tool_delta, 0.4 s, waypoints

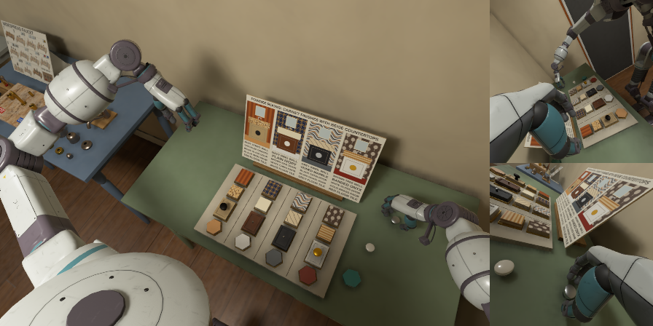R 415 1111 411, 0 100 1, -51 -1 86, 46, tips 21 25 153, 33 91 154, 9 91 154. L -303 736 634, 0 100 0, -90 0 43, 46, tips 21 -24 153, 33 -91 155, 9 -91 154. Base. Camera 1143, -11 84 53, 99 13 0

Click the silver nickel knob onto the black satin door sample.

R500500500500500500496t500503500i500498500m500496500 L500500500500500500501t500501500i500499500m500500500 B500500500
